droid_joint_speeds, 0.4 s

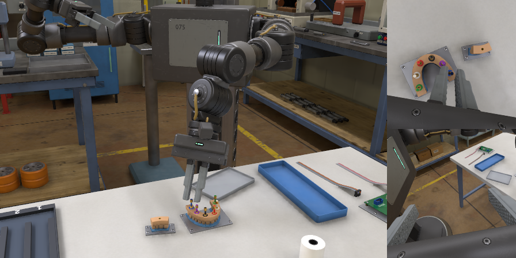R joints 75 63 -26 122 -66 51 -97, 378 -227 340, -8 90 -42, 99 13 10, 110. L joints 92 10 -91 40 -65 -9 120, 793 177 55, 47 -5 -88, 1 -100 6, 13. Torso joints 607. Camera 1464 377 480, -89 -26 -37, -28 96 0

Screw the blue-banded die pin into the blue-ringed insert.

[0.00, 0.00, 0.00, 0.00, 0.00, 0.00, 0.00, 0.00, 0.00, -0.02, -0.02, -0.04, 0.00, 0.03, -0.07, 0.94, 0.000]
